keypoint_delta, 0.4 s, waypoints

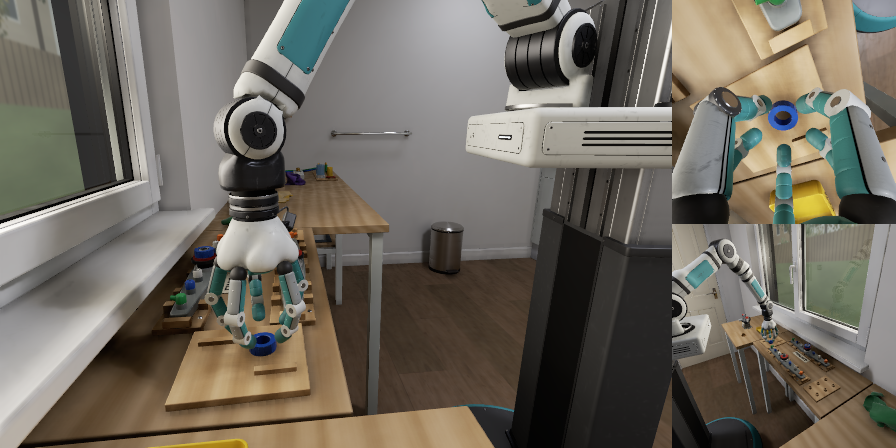R -99 252 433, 1 100 0, 33 0 -94, 52, tips 0 -34 147, 32 -10 147, 20 27 147, -20 27 146, -32 -11 147. Base. Camera 300, 0 25 97, 100 0 0

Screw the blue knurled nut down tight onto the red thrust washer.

R499522501505501485495500514t500510500i490503500m495493500r505494500l508503500 B500500500
